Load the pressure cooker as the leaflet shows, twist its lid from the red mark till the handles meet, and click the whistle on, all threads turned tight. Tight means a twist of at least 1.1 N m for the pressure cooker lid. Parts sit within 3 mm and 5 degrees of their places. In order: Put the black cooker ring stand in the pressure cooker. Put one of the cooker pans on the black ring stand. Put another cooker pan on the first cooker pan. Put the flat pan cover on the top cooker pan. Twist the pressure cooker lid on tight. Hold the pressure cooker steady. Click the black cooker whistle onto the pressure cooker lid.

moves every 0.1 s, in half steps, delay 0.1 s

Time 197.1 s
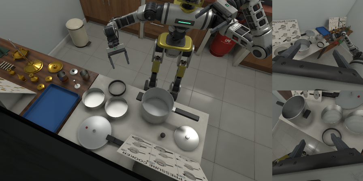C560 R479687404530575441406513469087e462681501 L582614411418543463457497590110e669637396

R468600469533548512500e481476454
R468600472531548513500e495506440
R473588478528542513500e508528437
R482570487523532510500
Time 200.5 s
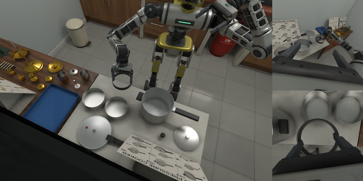C560 R482698383496596472401500515102e463677460 L582614411418543463457497590110e669637396

R584464448499496498500e523454426
R586472447499494498500e535466426
R587478446500494500500e542468428
R589482444500496500500e551472429
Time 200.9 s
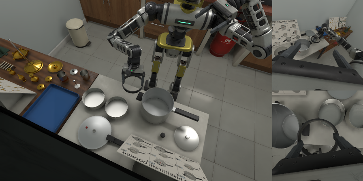C560 R498691373497596473401500512102e468667444 L582614411418543463457497590110e669637396

R589484444499496498500
R587490446499494498500
R584498448498494501500
R564512462498496501500
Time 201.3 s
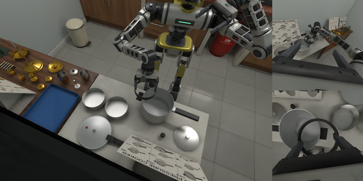C560 R516688361498596473400500508102e480663429 L582614411418543463457497590110e669637396

R538524477500496500500
R515520490499498498500
hold
hold
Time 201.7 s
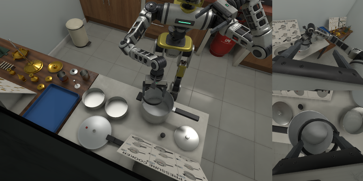C560 R528691354498596473400500505102e488663423 L582614411418543463457497590110e669637396

hold
hold
R514510492
R528524483
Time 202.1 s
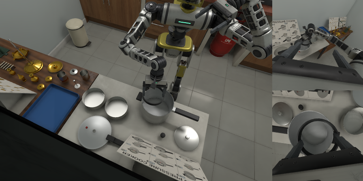C560 R528691354499596472400500505102e488663423 L582614411418543463458497590110e669637396

R536544481
R536562481
R523578487
R511586494
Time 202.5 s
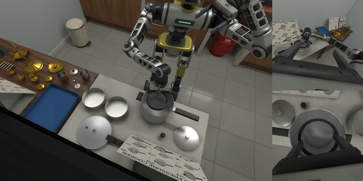C560 R536702350499596472400500505102e494666421 L582614411418543463457497590110e669637396

R502590499
R500590500
R500584500
R500574500
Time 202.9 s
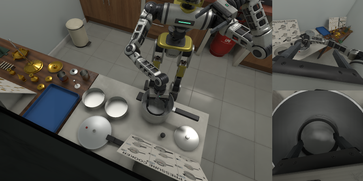C560 R536719349499596472400500505102e496674423 L582614411418543463457497590110e669637396

R500554500
R498536501
R498524501
R500520500
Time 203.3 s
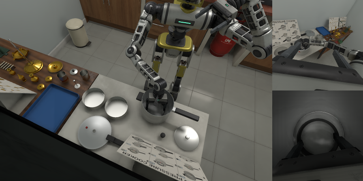C560 R536732349499596472400500505102e498678425 L582614411418543463457497590110e669637396

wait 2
R500502500
hold
R500502500500500500490
R500502500500500500490
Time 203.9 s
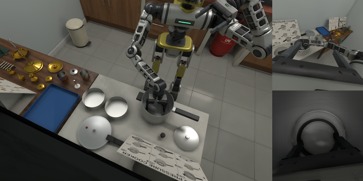C560 R536734349499596472400500505102e498679425 L582614411418543463458497590110e669637396

R500502500500500500490
R500500500500500500496
hold
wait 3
R500478500
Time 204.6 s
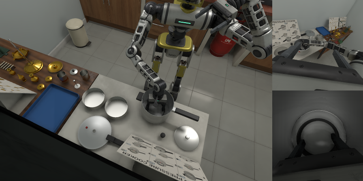C560 R536734349499596472400500505088e498679425 L582614411418543463457497590110e669637396

R500452500
R500424500
R500406500
R499396498e493462485
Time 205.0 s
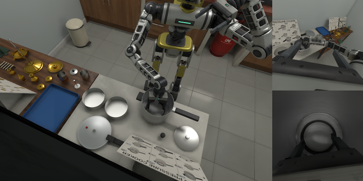C560 R536725349499596472400500505088e496676424 L582614411418543463458497590110e669637396

R500394500500500500496e499462483
R500396500500502500500
R494402502501508502489
R459434510501520502500
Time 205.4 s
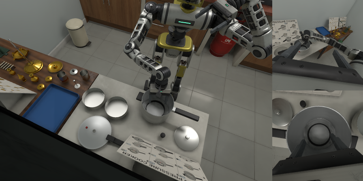C560 R536703349499596472400500506084e495667421 L582614411418543463458497590110e669637396

R421468517500528500492
R397492521500532500500
R393500524500532500492
R395504522500532500500
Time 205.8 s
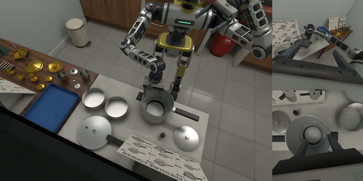C560 R525693352494596472402500521066e487664424 L582614411418543463458497590110e669637396

R395506522500532500492
R393506524500532500500
R395508525500532500492
R396510524500532500500
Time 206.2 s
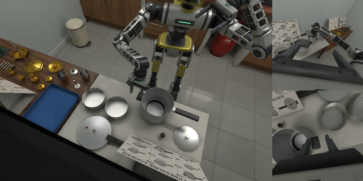C560 R499694357487596474411500546050e476664433 L582614411418543463458497590110e669637396

R396514524501532502492
R398520523501534502500
R402528522498536501495
R414542520498536501500
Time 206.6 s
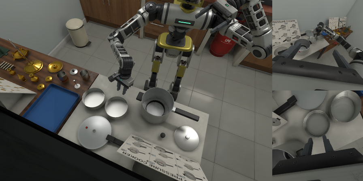C560 R477697363481596479425500566034e469664441 L582614411418543463458497590110e669637396

R430554518500534500500
R455556511500528500500
R478548505498520501500
R494530502
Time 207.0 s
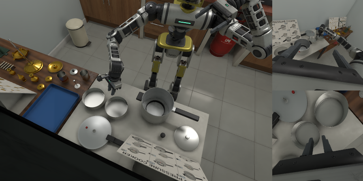C560 R462707366477596483443500582029e466667446 L582614411418543463458497590110e669637396

R498510501501504502500
hold
R502498499500500500500
hold
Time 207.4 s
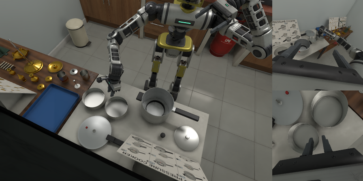C560 R461711367475596485447500585029e467668446 L582614411418543463457497590110e669637396

hold
R500514500505500491500
R499530498511500481500
R498542497516500475500
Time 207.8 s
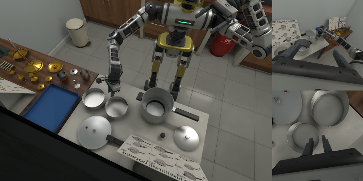C560 R461713367480597487447500585029e467668446 L582614411418543463458497590110e669637396

R500546497517498473500
R500548497515500478500
R499544498512500483500
R500540500505500491500
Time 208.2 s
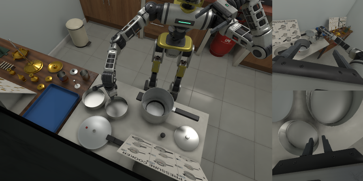C560 R461723366497600498447500585029e472669439 L582614411418543463457497590110e669637396

R500532500
R498518501500500500500
R498506501
hold
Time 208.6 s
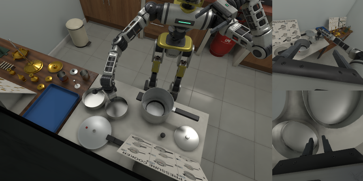C560 R461728366500600500447500585029e475670437 L582614411418543463457497590110e669637396

R500500500500500500471
hold
hold
hold
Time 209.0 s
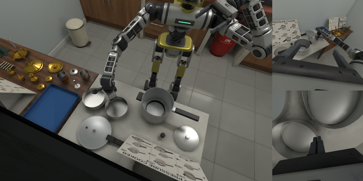C560 R461729366500600500447500585003e475670437 L582614411418543463458497590110e669637396

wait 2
R500478500500496500500
R502452499500492500500
R503420498500490500500
R507400499500486500500
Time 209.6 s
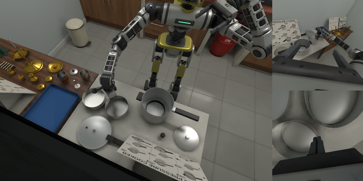C560 R461724366500600500444500583003e474668437 L582614411418543463458497590110e669637396

R513392497499484498500
R520394497499482498500e498470494
R530398496500482500500e504470486
R543404493500480500500e506462482
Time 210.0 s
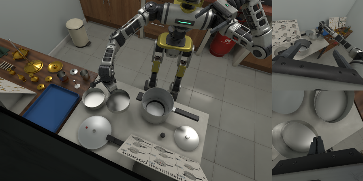C560 R464702366500600500435500576003e472661436 L582614411418543463458497590110e669637396

R555410489500480500500e508450481
R570420488499480498500e508446484
R582436488499482498500e511446481
R591452486499482498500e515452483
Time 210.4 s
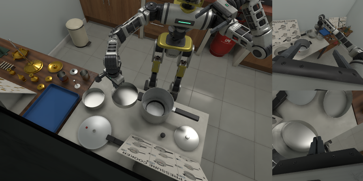C560 R473685364499600500426499567003e473651432 L582614411418543463458497590110e669637396

R600468484499484498500e524454478 Le500500500
R604480483502484499500e530456476 Le501500502
R604490483502484499500e535460477
R603500484499482498500e540478470
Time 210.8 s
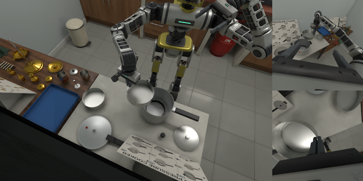C560 R493676361500600500418500557003e478641427 L582614411418543463457497590110e669637396

R598520485499480498500
R585542488499480498500
R555552492499484498500
R523548497499488498500
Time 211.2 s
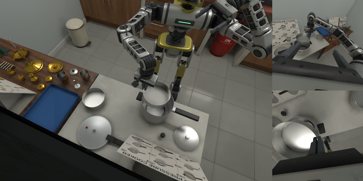C560 R516680357499600500410499544003e487640421 L582614411418543463457497590110e669637397

R504530499
hold
hold
hold
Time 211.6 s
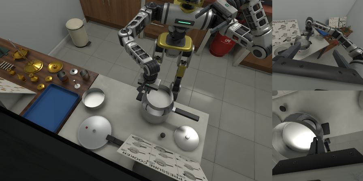C560 R519687357500600500408500539003e488644421 L582614411418543463458497590110e669637396

hold
R502520499
R502546499
R500572500
R500582500
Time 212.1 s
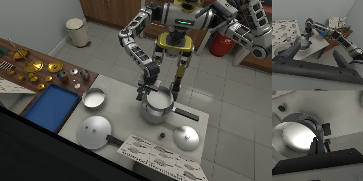C560 R520692357500600500408500539003e488646421 L582614411418543463458497590110e669637396

R500584500
R498578501
R498570501
R497560502
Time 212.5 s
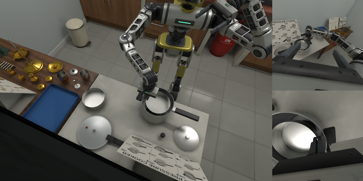C560 R519709357500600500408500539003e488654422 L582614411418543463457497590110e669637396

R498544501
R498530501
R502520499
R500516500
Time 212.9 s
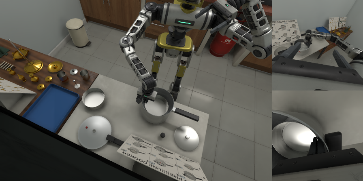C560 R519719357500600500408500539003e488659422 L582614411418543463457497590110e669637396

R500508500
R500502500
hold
hold
R500500500500500500510
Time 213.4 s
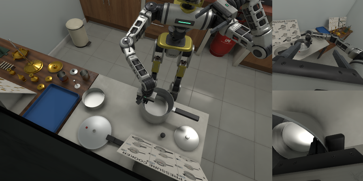C560 R519722357500600500408500539003e488660422 L582614411418543463458497590110e669637396

hold
hold
hold
R500494500
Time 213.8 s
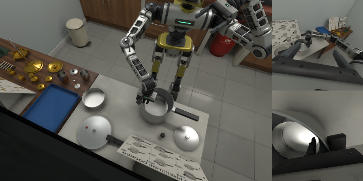C560 R519722357500600500408500539012e489660422 L582614411418543463457497590110e669637397

R502482499
R503460498
R506438498
R510422497
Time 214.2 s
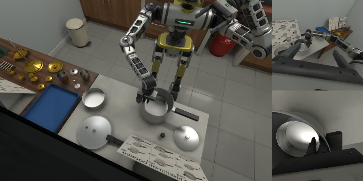C560 R519716357500600500408500539013e488658422 L582614411418543463458497590110e669637396

R510414497
R510422497
R507442497
R504466499
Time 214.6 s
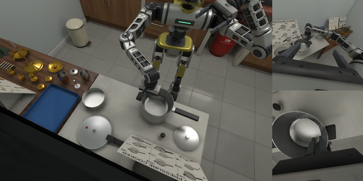C560 R521701356500600499408501539013e489650421 L582614411418543463458497590110e669637396

R502486499
hold
hold
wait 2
R481502518498500501500
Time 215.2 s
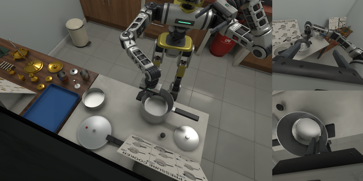C560 R522696356500600500408500539013e489648420 L582614411418543463458497590110e669637396

R460504537497500502503
R437506556497502502500
R423506567496504501500
R415506576494504502500
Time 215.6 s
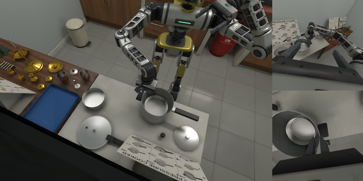C560 R514697362499600498408500540016e480649426 L582614411418543463458497591110e669637396

R413506577495504504500
R415506576495502504500
R415508576495502504503
R413508577495504504500
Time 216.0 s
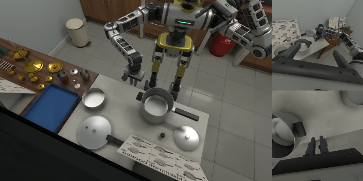C560 R496698379497600493409500542016e463650445 L582614411418543463458497591110e669637397

R413506574494504502500
R415508576494502502500
R415508576495502504503
R415508576495504504500
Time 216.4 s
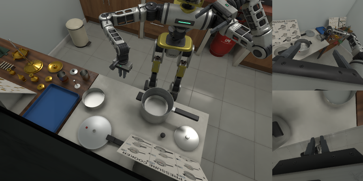C560 R480699393494599489410500544019e453649468 L582614411418543463458497591110e669637397

R415508573494504502500
R415510576494504502500
R415510576495504504503
R415510576495502504500
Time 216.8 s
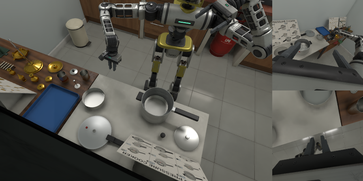C560 R460702411492598484411500546022e451646491 L582614411418543463458497591110e669637397

R416510575494502502500
R413512574493504503500e521484578
R413516574494504505503e525486570
R415518573493504503500e525486560
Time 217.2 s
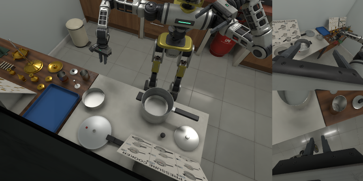C560 R444704425489598481412500548025e455641510 L582614411418543463458497591110e669637396

R419522572494504502500
R437526556495504504500
R459528538497502502500
R481518518
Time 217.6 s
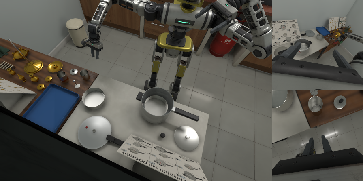C560 R427708441487596476414500550028e460638520 L582614411418543463458497591110e669637397

hold
R500502500
hold
B501500500
B507500501
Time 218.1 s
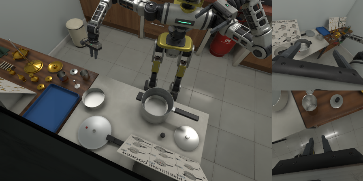C560 R423711444486596475414500551028e460638521 L582614411418543463458497590110e669637397

B519500502
B533500504
B545500505
B554500506
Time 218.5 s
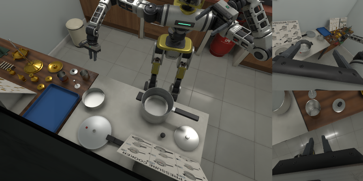C560 R422711436486596475414500550028e458638513 L581614404418543462457497590110e668637390

B560500507
B564501507
B563501507
B560501506
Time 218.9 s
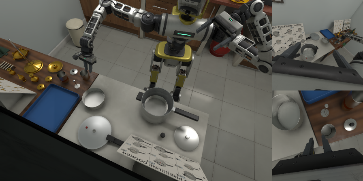C560 R418711409486596475413500549028e453638486 L578614379419543461455497589110e665637367

R500498503498500501500 B553500506
B543500505
B531500504
R501500502 B518500502
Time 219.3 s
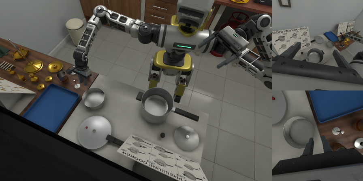C560 R414711383486596474412500547028e448638461 L575614356420543459454497589110e663637346

hold
hold
hold
hold
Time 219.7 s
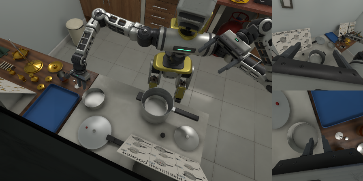C560 R414711378486596474412500547028e447638456 L574614352420543459453497588110e662637342

hold
hold
hold
R500514497509500495500
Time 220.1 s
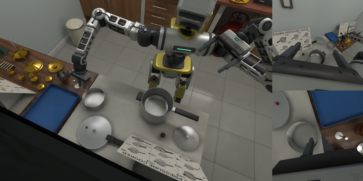C560 R414711378486596474412500547028e447638456 L575614352420543459453497588110e662637342

R501528494518500491500
R500540490524500488500
R500544490527500486500
R501546492526500487500
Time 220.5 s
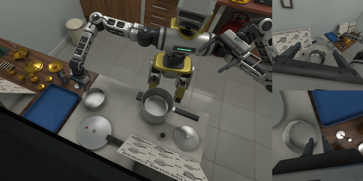C560 R414716377492598484412500547028e444639449 L575614352420543459453497588110e662637342

R501544494520500489500
R500540497513500494500
R499536498
R500534500
